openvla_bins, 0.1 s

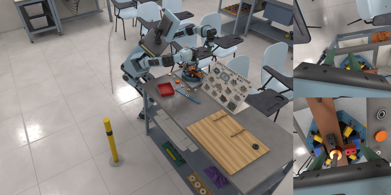R 447 -272 2205, 4 74 67, -86 37 -36, 104. L 632 -468 2266, 5 74 67, 13 66 -74, 40. Base. Camera 1395, -4 -74 -67

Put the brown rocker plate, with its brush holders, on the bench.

128 128 128 128 128 128 241 128 128 128 128 128 128 93 128 128 128
